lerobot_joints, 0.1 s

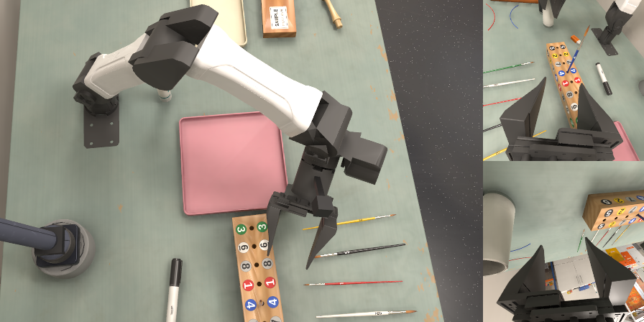R joints -16 -4 112 56 69 -26, 343 -336 112, 36 27 -89, -27 95 18, 75. L joints 28 40 73 60 32 98, 387 -64 135, -34 -77 -53, -91 40 0, 60. Camera 297 -194 937, 4 34 -94, 100 -9 0
{"right_j1.pos": -16.0, "right_j2.pos": -4.5, "right_j3.pos": 111.7, "right_j4.pos": 56.2, "right_j5.pos": 68.9, "right_j6.pos": -26.3, "right_grip.pos": 100, "left_j1.pos": 28.1, "left_j2.pos": 40.5, "left_j3.pos": 73.3, "left_j4.pos": 59.7, "left_j5.pos": 32.3, "left_j6.pos": 98.0, "left_grip.pos": 80}

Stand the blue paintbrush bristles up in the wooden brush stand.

{"right_j1.pos": -16.0, "right_j2.pos": -4.5, "right_j3.pos": 111.7, "right_j4.pos": 56.2, "right_j5.pos": 68.9, "right_j6.pos": -26.3, "right_grip.pos": 100, "left_j1.pos": 27.6, "left_j2.pos": 40.0, "left_j3.pos": 74.0, "left_j4.pos": 59.6, "left_j5.pos": 32.3, "left_j6.pos": 98.0, "left_grip.pos": 80}
